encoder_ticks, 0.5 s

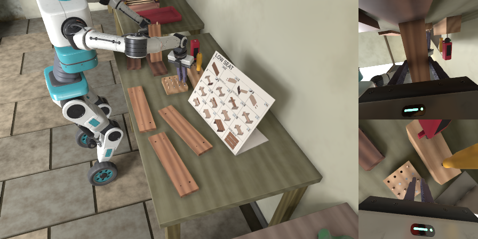R joints 104 56 -121 90 -81 60 -5, 523 -337 55, 14 10 -99, 58 -81 0, 16. L joints 75 26 -113 67 20 61 52, 483 -54 140, -15 -99 2, 99 -15 0, 68. Torso joints 332. Base. Camera -66 -1475 998, 32 64 -70, 90 -44 0
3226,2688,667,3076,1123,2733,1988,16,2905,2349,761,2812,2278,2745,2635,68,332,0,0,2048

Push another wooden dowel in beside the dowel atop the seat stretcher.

3220,2689,667,3075,1121,2725,1987,0,2914,2350,755,2817,2272,2737,2642,54,332,0,0,2048
